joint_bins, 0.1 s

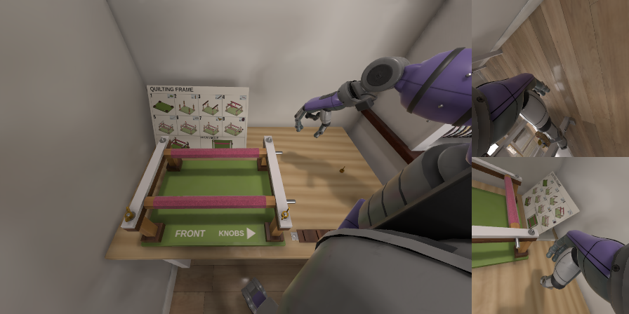R joints 111 122 -94 116 99 -50 -18, 295 -499 982, -5 0 -100, 99 14 -5, 42, tips 15 18 124, 24 75 125, 6 75 125, -10 40 66. L joints 15 25 -95 30 98 -33 73, -195 247 483, -64 -65 -40, 31 -70 64, 96, tips 15 12 123, 21 -106 124, 4 -106 125, -13 -107 122. Torso joints 446. Base. Head -40 50. Camera 139 -50 1327, 49 -42 -76, -64 -76 0

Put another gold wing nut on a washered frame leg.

132 134 126 118 138 123 109 110 128 128 128 128 128 128 128 128 128 128 128 128 128 128 128 129 128 128 129 255 128 128 128 128 128 128 128 128 128 128 128 128 128 128 128 128 128 128
